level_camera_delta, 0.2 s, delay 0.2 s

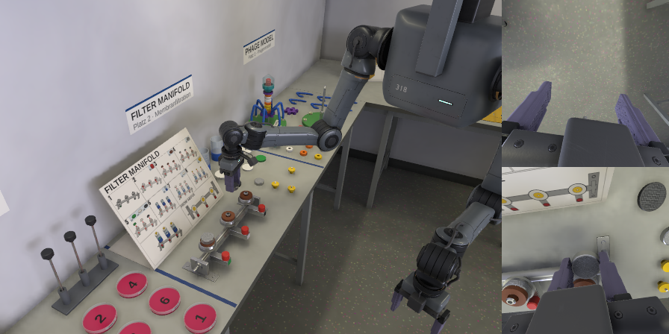R -66 795 1068, 0 100 0, 40 0 92, 39. L 411 842 564, 0 100 0, -65 0 76, 94. Base. Camera 904, 0 56 83, 100 0 0

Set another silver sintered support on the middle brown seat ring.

R493480407499493500489 L500500500 B500500500
